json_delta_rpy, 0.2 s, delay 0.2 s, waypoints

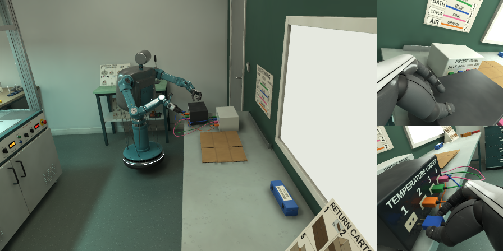R 635 -132 55, 70 45 -55, 54 -84 -1, 10, tips 16 30 124, 15 64 126, 7 46 63. L 738 -41 149, 26 -81 -53, -95 -31 0, 13, tips 15 -27 125, 15 -66 125, 6 -44 74. Base. Camera 1820 -2028 867, -47 79 -39, 87 49 -5

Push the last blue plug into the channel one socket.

{"right": {"position": {"x": 0.6, "y": 1.2, "z": -0.4}, "rotation": {"roll": 0.1, "pitch": -0.1, "yaw": 0.1}, "grip": 0.00, "thumb": {"thumb_x": 2.0, "thumb_y": 17.1, "thumb_z": -5.0}, "index": {"index_x": 3.0, "index_y": -17.0, "index_z": -5.0}, "middle": {"middle_x": -0.1, "middle_y": -0.8, "middle_z": 0.2}}, "left": {"position": {"x": 0.0, "y": -0.9, "z": -0.6}, "grip": 0.14, "thumb": {"thumb_x": 0.3, "thumb_y": 0.2, "thumb_z": -0.1}, "index": {"index_x": -0.2, "index_y": -0.3, "index_z": 0.0}, "middle": {"middle_x": -0.2, "middle_y": 0.2, "middle_z": -0.5}}, "base": {"forward": 0.0, "left": 0.5, "turn_left": 0.0}}
